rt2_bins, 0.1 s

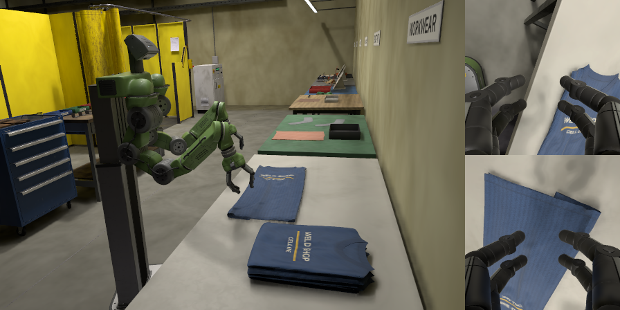R 472 -305 920, 35 0 -94, -94 1 -35, 42, tips 19 -29 147, 18 29 147, -18 30 147, -18 -29 147. L 480 292 920, 34 -1 -94, 94 -2 34, 43, tips 18 29 147, 18 -29 146, -18 -30 147, -18 30 146. Base. Camera 370 -1652 1448, 4 96 -28, 100 -6 -5

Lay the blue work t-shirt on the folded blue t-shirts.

0 128 128 128 128 128 128 169 128 128 128 128 128 128 128 128 128 128 128 128 128 128 128 128 128 128 168 128 128 128 128 128 128 128 128 128 128 128 128 123 108 140
